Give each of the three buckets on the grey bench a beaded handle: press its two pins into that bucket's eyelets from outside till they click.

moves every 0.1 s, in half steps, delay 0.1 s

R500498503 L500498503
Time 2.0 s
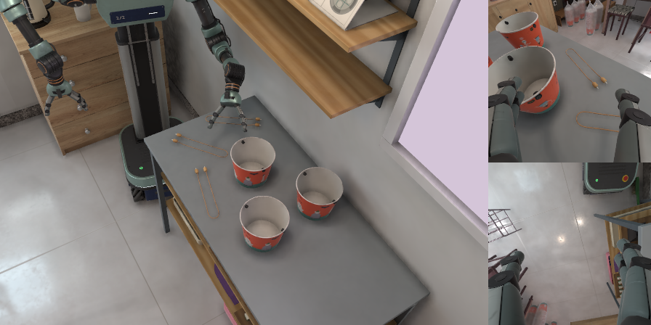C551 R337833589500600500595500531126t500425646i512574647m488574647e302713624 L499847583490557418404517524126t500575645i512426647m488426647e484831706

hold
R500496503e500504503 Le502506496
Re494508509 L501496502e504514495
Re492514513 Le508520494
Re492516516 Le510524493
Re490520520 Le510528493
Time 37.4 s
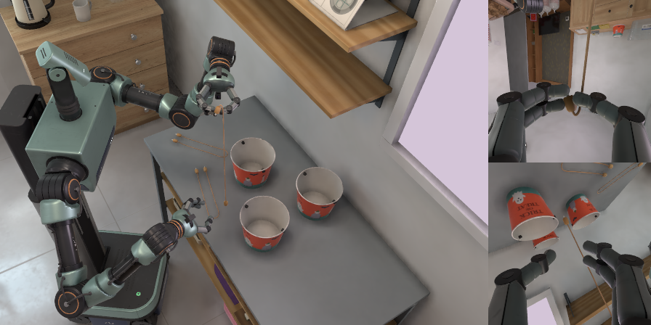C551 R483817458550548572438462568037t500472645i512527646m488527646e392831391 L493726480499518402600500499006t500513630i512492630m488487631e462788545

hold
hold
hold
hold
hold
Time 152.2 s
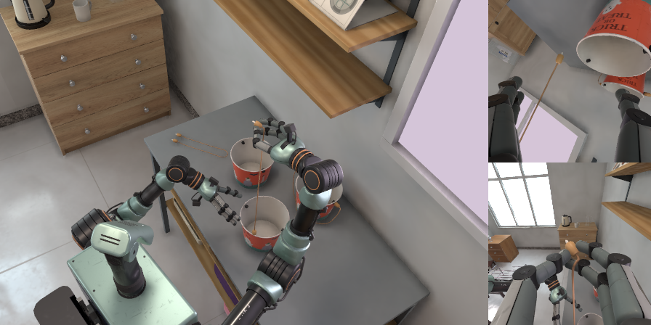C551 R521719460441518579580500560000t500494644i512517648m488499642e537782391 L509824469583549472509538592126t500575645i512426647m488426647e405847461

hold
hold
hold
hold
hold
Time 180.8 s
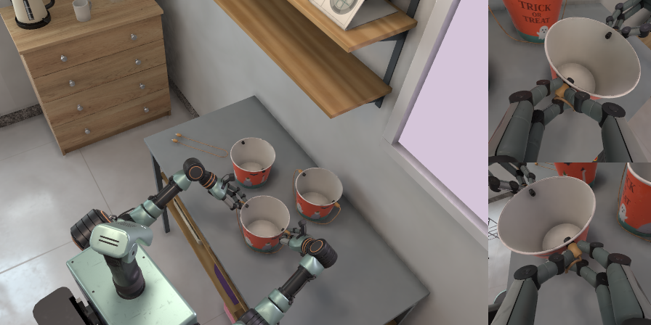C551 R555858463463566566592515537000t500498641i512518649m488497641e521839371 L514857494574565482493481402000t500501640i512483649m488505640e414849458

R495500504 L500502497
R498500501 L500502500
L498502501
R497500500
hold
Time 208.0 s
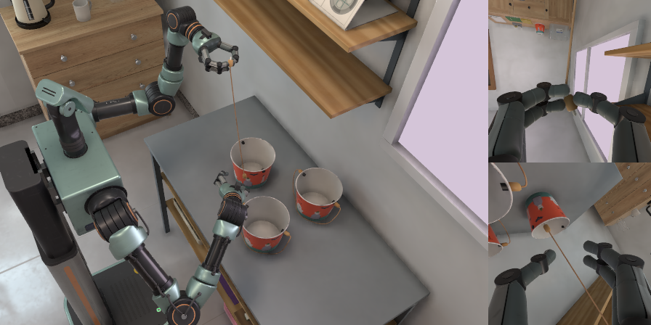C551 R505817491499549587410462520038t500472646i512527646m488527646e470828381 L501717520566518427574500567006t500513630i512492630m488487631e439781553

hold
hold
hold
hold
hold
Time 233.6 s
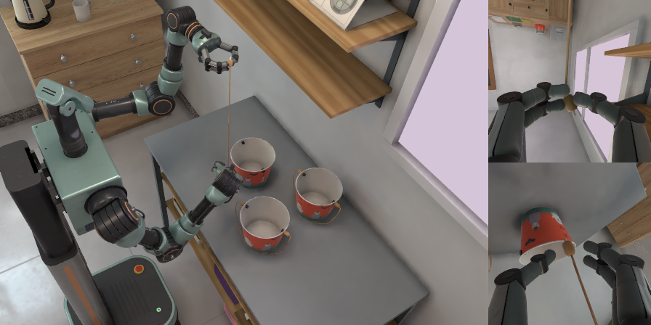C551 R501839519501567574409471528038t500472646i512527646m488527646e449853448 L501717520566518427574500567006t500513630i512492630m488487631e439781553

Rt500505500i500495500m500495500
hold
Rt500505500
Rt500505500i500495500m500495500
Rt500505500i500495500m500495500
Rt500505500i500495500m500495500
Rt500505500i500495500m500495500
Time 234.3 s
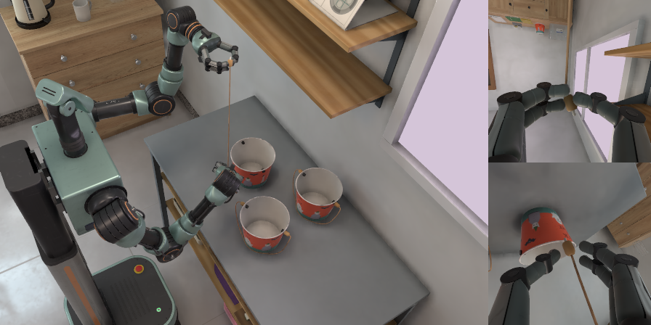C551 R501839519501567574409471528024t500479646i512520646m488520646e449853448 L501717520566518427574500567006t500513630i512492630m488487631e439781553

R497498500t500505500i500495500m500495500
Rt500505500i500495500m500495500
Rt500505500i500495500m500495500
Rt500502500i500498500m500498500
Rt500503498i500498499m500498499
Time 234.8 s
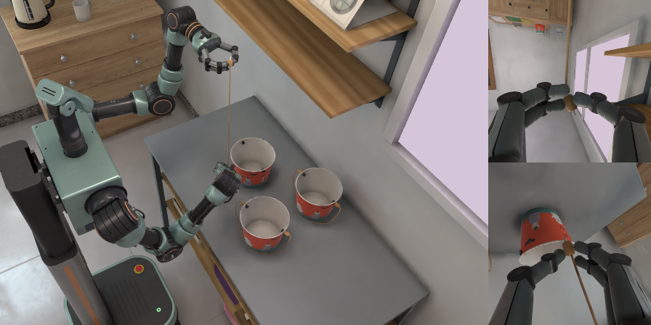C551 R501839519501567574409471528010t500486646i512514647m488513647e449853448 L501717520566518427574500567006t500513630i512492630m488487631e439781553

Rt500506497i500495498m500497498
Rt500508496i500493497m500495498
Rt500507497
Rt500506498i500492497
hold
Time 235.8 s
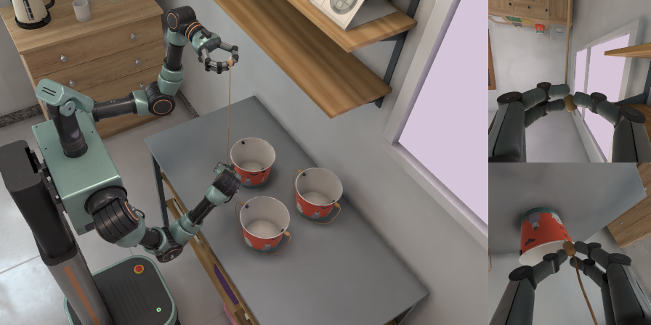C551 R501839519501567574409471528004t500489645i512514647m488507644e449853448 L501717520566518427574500567006t500513630i512492630m488487631e439781553

hold
Rt500507497i500490497m500498500
hold
hold
hold
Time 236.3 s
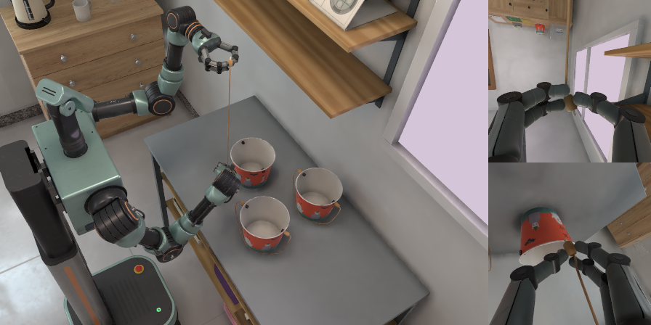C551 R501839519501567574409471528003t500490645i512515648m488506645e449853448 L501717520566518427574500567006t500513630i512492630m488487631e439781553

hold
Ri500491497
Rt500506498m500501500
hold
Rt500510496i500488496m500498499
Rt500520489i500480491m500489494
Rt500530480i500471485m500481489
Rt500531479i500469484m500482489
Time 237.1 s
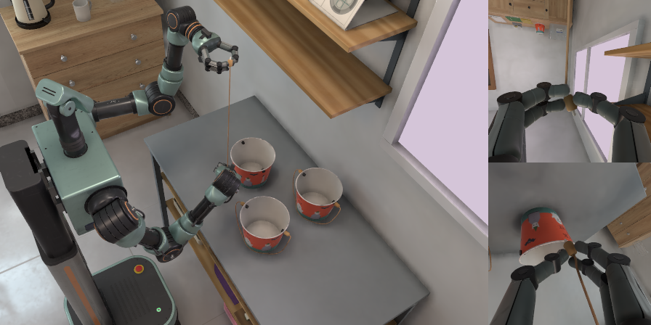C551 R501839519501567574409471528001t500491645i512515648m488504644e449853448 L501717520566518427574500567006t500513630i512492630m488487631e439781553

Rt500529480m500486492
Rt500528481
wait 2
Rt500522486i500472487m500492496
Rt500517491i500477490m500496499
Rt500512495i500481493m500501501
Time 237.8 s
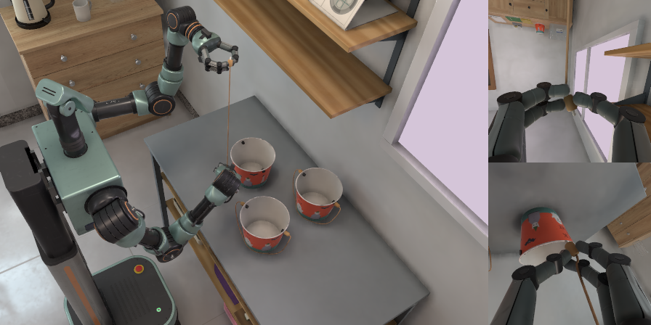C551 R501839519501567574409471528000t500494643i512516648m488498641e449853448 L501717520566518427574500567006t500513630i512492630m488487631e439781553

Rt500511495i500482493
Rt500512494
hold
R500494497 L495500504
R512478489504506505500 L489512526497498500500
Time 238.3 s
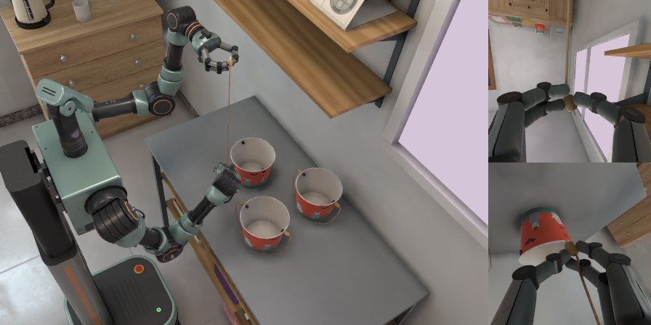C551 R501839519501567574409471528000t500493644i512516648m488500642e449853448 L501717520566518427574500567006t500513630i512492630m488487631e439781553

R524454479508512514500 L484528552496496501500
R530424477514520532500 L478548577495494504500
R534398479516530551500 L473564591495492506500
R526384488517536565500t500515493i500480492m500497499 L469578589496492508500
R515382496517538575500t500518490i500477490m500494497 L468584580498490511500
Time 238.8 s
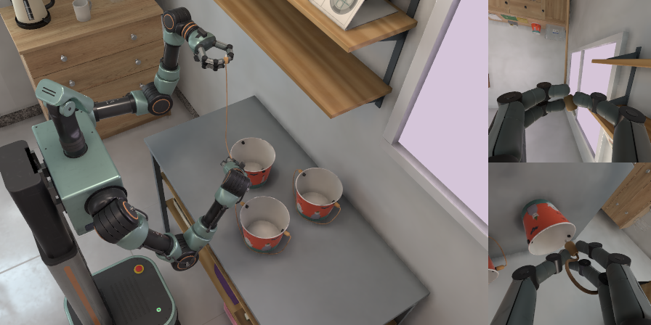C551 R508823514499560580424448538000t500493644i512516648m488500642e466847438 L497727536570517430570504571006t500513630i512492630m488487631e433792564

R505382504516536584500t500521488i500474489m500492496 L468594570499488516500
R502382509514534588500t500524485i500472486m500490494 L469602561500488517500
R496388515510528586500t500526483i500469485m500488493 L473604551501488522500
R490384520508526590500t500528480i500466483m500486492 L475610544503486523500
R484384525505522589500 L477612535503486523500
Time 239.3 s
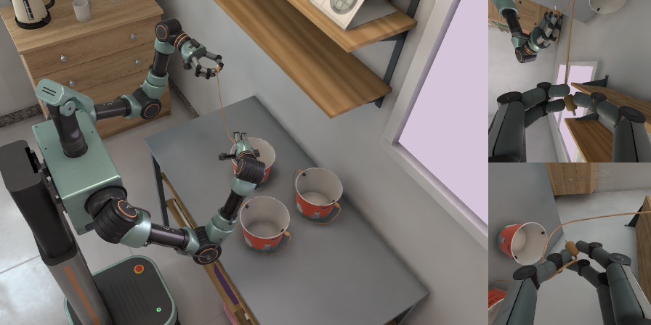C551 R510791516486543589496410543000t500494644i512516648m488498641e484832438 L490754555574527438560514578006t500513630i512492630m488487631e418811576

R480382530503518590500m500488493 L476618528502484526500
R474384535499514588500 L477618520503484528500
R466390538494508582500 L480616513505486526500
R460392543492504576500 L481620504505486526500
R453398548492502569500 L483618498504484525500
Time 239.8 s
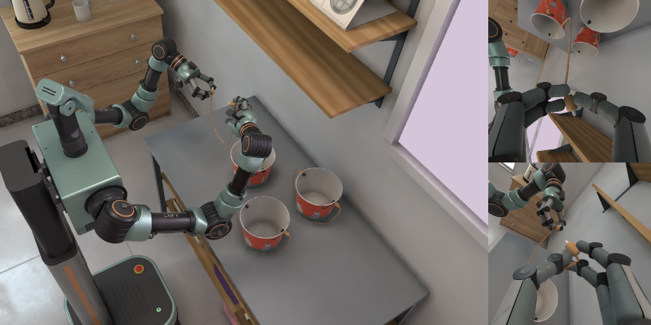C551 R504759525471525592569439539000t500495643i512517649m488497641e491815452 L484787562573546450543525587006t500513630i512492630m488487631e404829576

R445404554489500561500 L486618488504484525500
R438410557487498552500 L487618477503486523500
R432420559486498541500 L492612466501488522500
R430428560487498532500 L496604455500488520500
R437446550490498520500 L501578454501492514500
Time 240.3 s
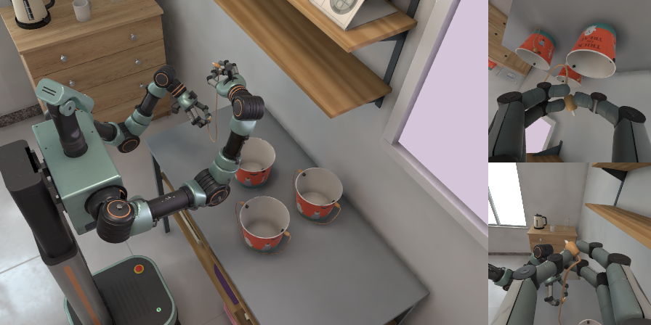C551 R489734541458517589589488544000t500495643i512517649m488497641e486797472 L481821559568563461525530592006t500513630i512492630m488487631e396846559

R454466535494500509500 L502548463500496510500t500499499m500502498
R475482517498500504500t500524484i500468484m500490495 L503522478t500499500m500501500
Rt500519489i500472487m500495497 L500506493t500501500i500499500m500499500
Rt500514493i500477491m500499500 L499498498501500502500t500503500i500497500m500497500
Rt500511495i500480492m500501501 Lt500504500i500496500m500496500
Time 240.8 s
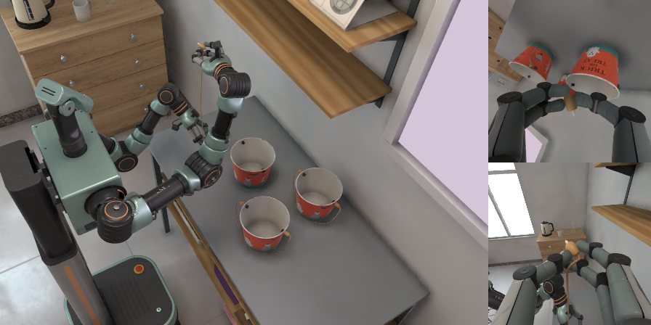C551 R479725549456517588589500545000t500495643i512517649m488497641e481789480 L481834551564568464519532593007t500513630i512492630m488487631e397851543

Lt500506500i500491500m500494500
Lt500513501i500484501m500487500
Li500485501m500489500
hold
hold
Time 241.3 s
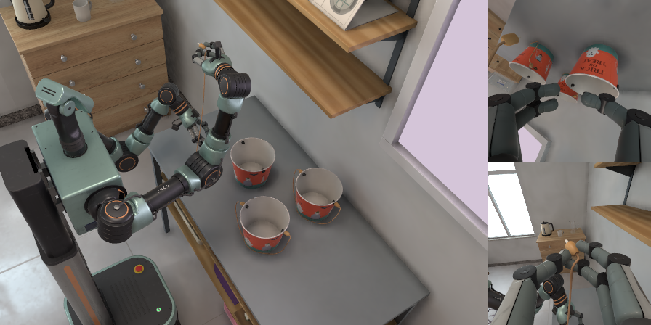C551 R479726549456517588589500545000t500494644i512517649m488498642e481789480 L481833551564568464518532593031t500525630i512478630m488476631e398851543

hold
Lt500500499
hold
hold
L497498500
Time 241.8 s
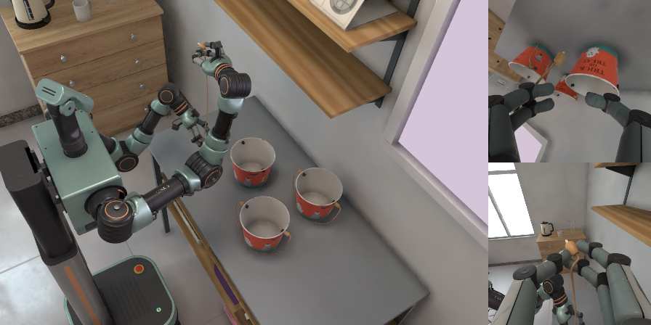C551 R479726549456517588589500545000t500494644i512517649m488498642e481789480 L481833551564568464518532593038t500528630i512473631m488473631e398851543

R499494498 L489494506499500496500
R499488498 L480486513496500491500
R496482498 L468478521492500486500
R494478499 L459474529490500483500
R496476498 L456470531488500481500
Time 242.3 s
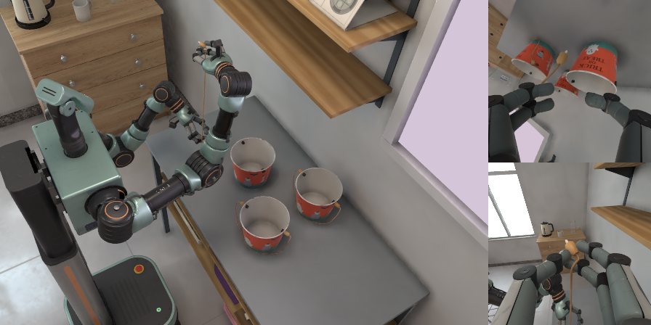C551 R479724549456517588589500545000t500494644i512517649m488498642e481787480 L478831554568563462520534592038t500528629i512473631m488473631e390852551

R496478498 L458472527490500480500
R498482497 L467478520492500483500
R499486496 L478484511494500489500
L491490504496500495500
L497496500
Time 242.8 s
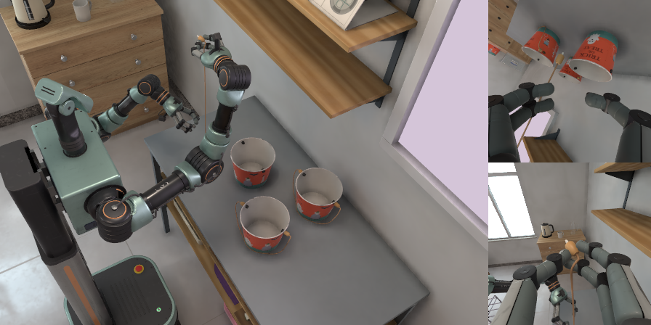C551 R478719550456517588589500545000t500494644i512517649m488498642e482782480 L468824561576549458525538589038t500528629i512473631m488473631e365847573

hold
hold
R498498497
hold
L499498496
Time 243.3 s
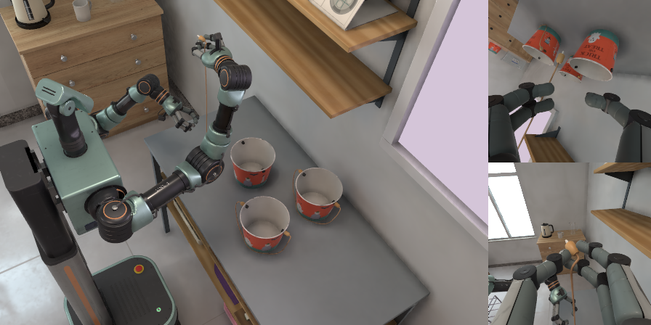C551 R479719550456517588589500545000t500494644i512517649m488498642e482782480 L468824561576549457525538589038t500528629i512473631m488473631e363846574

R498498494
hold
hold
hold
hold
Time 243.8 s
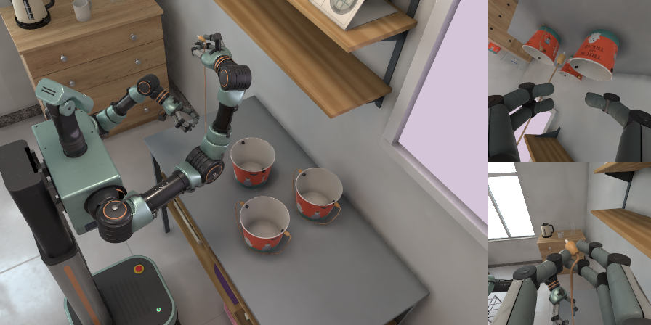C551 R479719549456517588589500545000t500494644i512517649m488498642e482782479 L468824561576549457525538589038t500528629i512473631m488473631e364846573

hold
hold
hold
hold
hold
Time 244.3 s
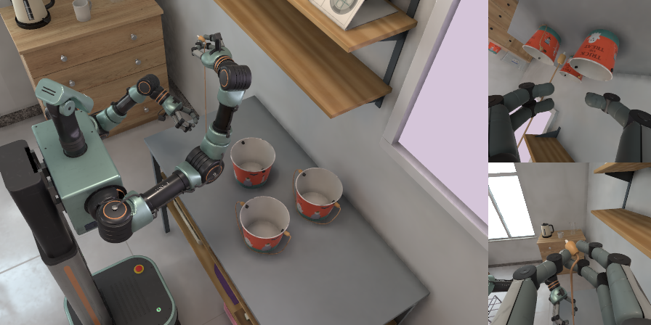C551 R479719549456517588589500545000t500494644i512517649m488498642e482782479 L468824561576549457525538589038t500528629i512473631m488473631e364846573

hold
hold
hold
hold
hold
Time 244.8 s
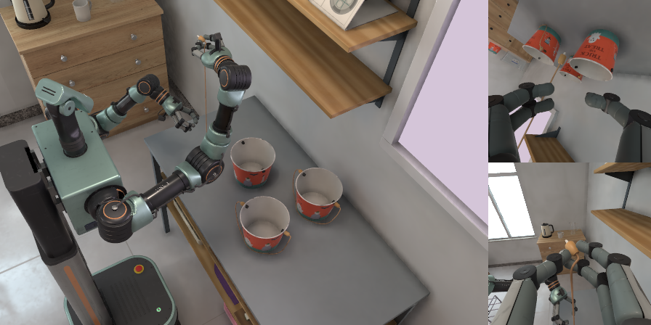C551 R479719549456517588589500545000t500494644i512517649m488498642e482782479 L468824561576549457525538589038t500528629i512473631m488473631e364846573

hold
hold
hold
hold
Lt500506507i500493507m500494506
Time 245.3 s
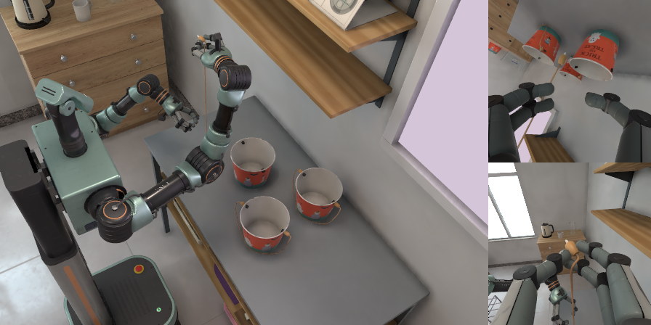C551 R479719549456517588589500545000t500494644i512517649m488498642e482782479 L468824561576549457525538589038t500528629i512473631m488473631e364846573

Lt500520515i500478515m500479515
Lt500534517i500467516m500468516
Lt500539509i500465509m500465509
hold
Lt500515498i500485499m500485499
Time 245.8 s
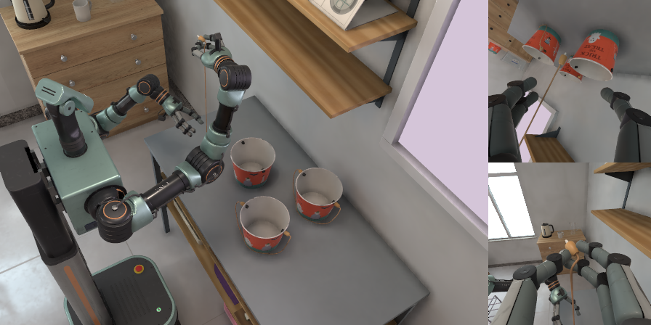C551 R479719549456517588589500545000t500494644i512517649m488498642e482782479 L468824561576549457525538589103t500561648i512441648m488441648e364846573

hold
hold
hold
hold
hold
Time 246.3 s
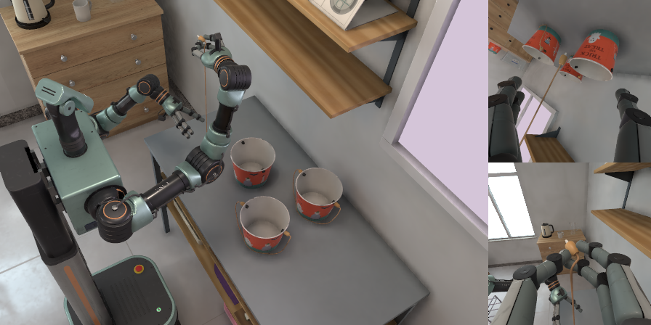C551 R479719549456517588589500545000t500494644i512517649m488498642e482782479 L468824561576549457525538589126t500575645i512426647m488426647e364846573

hold
hold
hold
L499500496t500496500i500504500m500503500
L501502494501502502500t500488500i500512500m500512500
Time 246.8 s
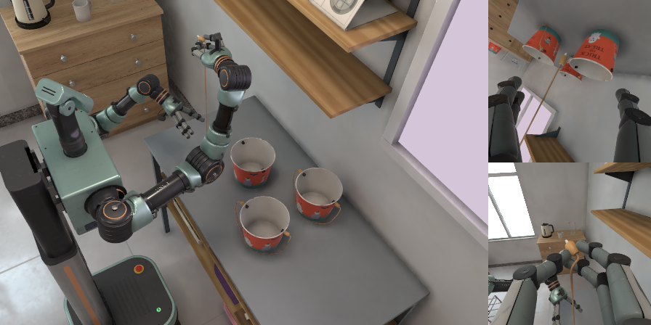C551 R479719549456517588589500545000t500494644i512517649m488498642e482782479 L468824561576549457525538589126t500576645i512426647m488426647e364846573

L501504494502502503500t500488500i500512500
L502504493504500505500t500490500i500511500m500511500
L502506493504500505500t500493500i500511500m500511500
L502506493504500505500t500494500i500511500m500511500
L504508492505500506500t500494500i500511500m500511500
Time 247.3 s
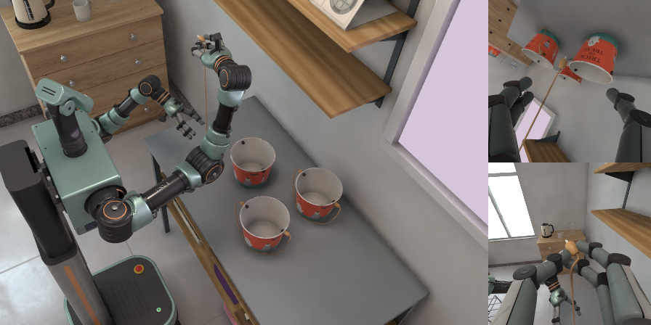C551 R479719549456517588589500545000t500494644i512517649m488498642e482782479 L469826560574552458525537589102t500561646i512442647m488442647e367848571

L504508489504500509500t500494500i500511500m500511500
L506510488504500509500t500493500i500511500m500511500
L508512487506498511500t500492500i500511500m500511500
L508512484506498511500t500491500i500512500m500511500
L508512481504500512500t500491500i500512500m500512500
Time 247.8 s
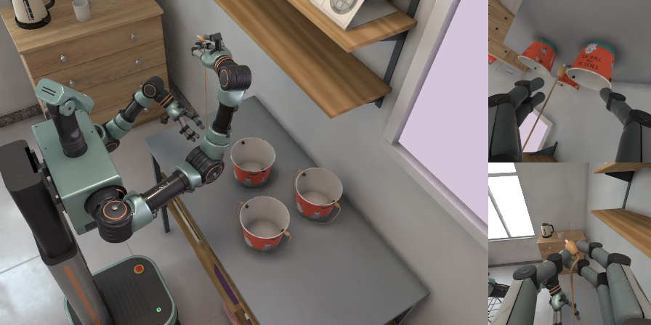C551 R479719549456517588589500545000t500494644i512517649m488498642e482782479 L470829558570559460522535591076t500551646i512458647m488458647e376851563

L510512483505500514500t500491500i500511500m500512500
L508510481504500512500t500492500i500505500m500506500
L508506481502500509500t500489500i500505500m500505500
L508506484502500509500t500488500
L508504484t500496499i500505499m500505499
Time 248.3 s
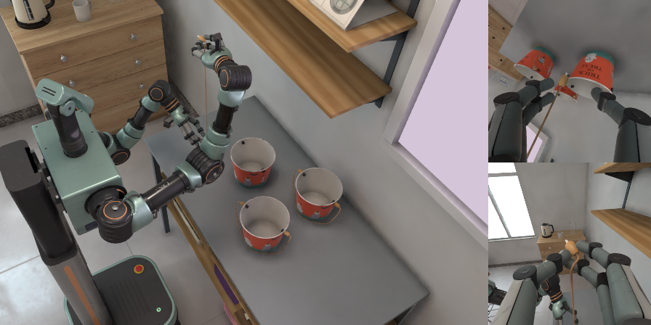C551 R479719549456517588589500545000t500494644i512517649m488498642e482782480 L473833553564567462518535592050t500538646i512471647m488471647e389852551

L508502484501500504500t500486496i500512497m500512497
L506502488501500504500t500496499i500502499m500502499
L506502491t500498500i500497500m500497500
L506502491i500494501
L504502492t500502501i500496501m500496501
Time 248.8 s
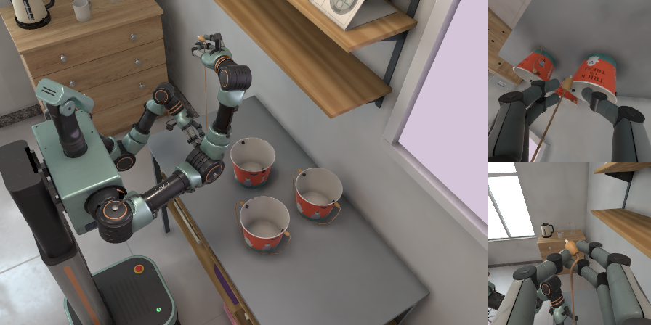C551 R479719549456517588589500545000t500494644i512517649m488498642e482782479 L475834550561570463517534592032t500526645i512477646m488477646e395852544

L504502495
L502500496
hold
hold
L502500496
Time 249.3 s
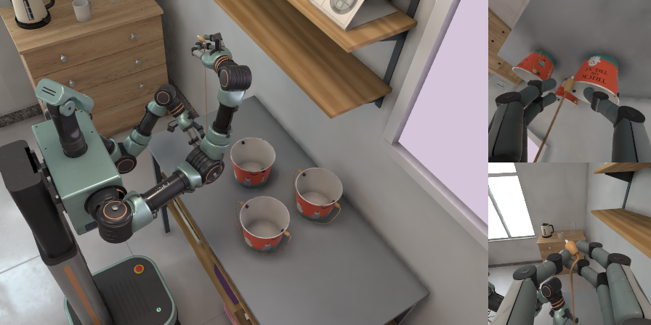C551 R479719549456517588589500545000t500494644i512517649m488498642e482782479 L477835549561570463517535592038t500528645i512473646m488473647e396852542

L506502495
L512504493
L514506492
L511504492
L508504494
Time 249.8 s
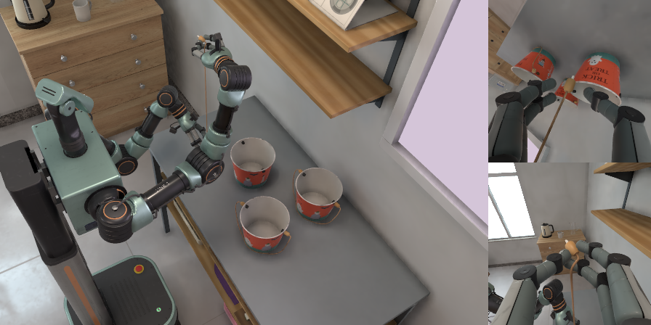C551 R479719549456517588589500545000t500494644i512517649m488498642e482782479 L479836548561570463517535592038t500528645i512473646m488473647e398852539

hold
hold
hold
Lt500495500i500505500m500505500
hold
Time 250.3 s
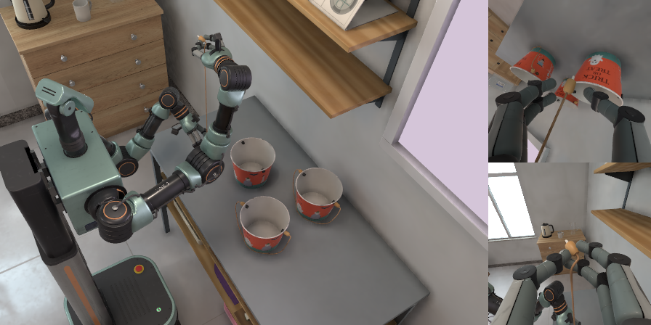C551 R479719549456517588589500545000t500494644i512517649m488498642e482782479 L480837548561570463517535592038t500528645i512473646m488473647e399852537

Lt500495500i500505500m500505500
Lt500495500i500505500m500505500
Lt500495500i500505500m500505500
Lt500495500i500505500m500505500
Lt500495500i500505500m500505500
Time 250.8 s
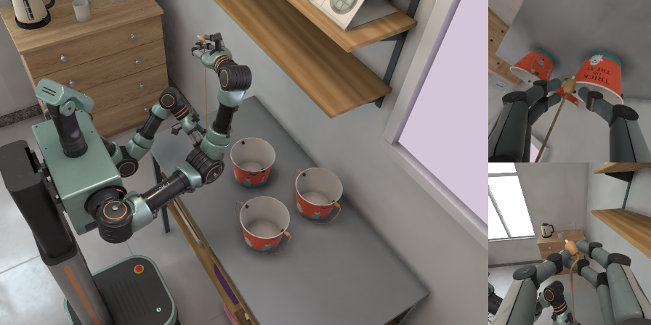C551 R479719549456517588589500545000t500494644i512517649m488498642e482782479 L480837548561570463517535592022t500520645i512481647m488481647e399852537

Lt500495500i500505500m500505500
Lt500495500i500505500m500505500
Lt500495500i500505500m500505500
Lt500498499i500501499m500502499
Lt500496498i500504498m500503498
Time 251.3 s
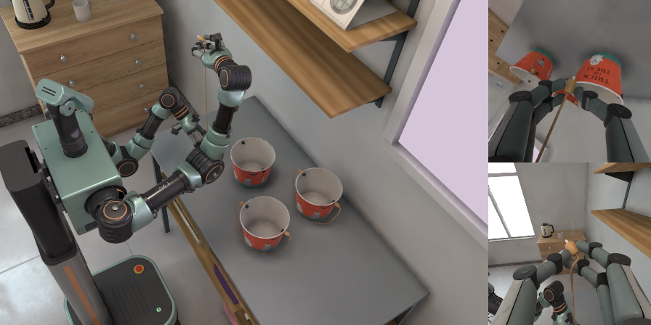C551 R479719549456517588589500545000t500494644i512517649m488498642e482782479 L480837548561570463517535592009t500514646i512487647m488488647e398852537

Lt500493497i500506497m500504498
Lt500493497m500504498
Li500507498
Li500508498
Lm500501500
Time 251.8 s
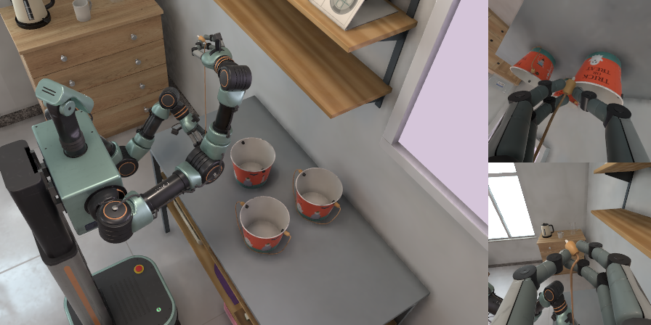C551 R479719549456517588589500545000t500494644i512517649m488498642e482782479 L480837548561570463517535592005t500511644i512486646m488492644e398852537

Lt500494498i500507498
Li500507497
hold
hold
hold
